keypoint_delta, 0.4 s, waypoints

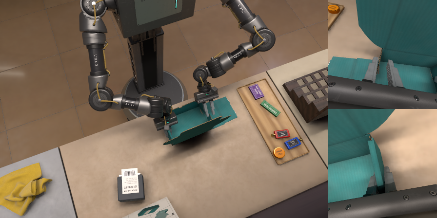R 35 1368 447, 17 90 -41, -93 0 -38, 10. L 244 1290 533, 25 62 -74, -95 0 -32, 22. Base. Camera 2251, 1 92 40, 100 -1 0

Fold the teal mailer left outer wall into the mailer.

R487503495490499494509499502 L530487522485523525443530511 B500500500
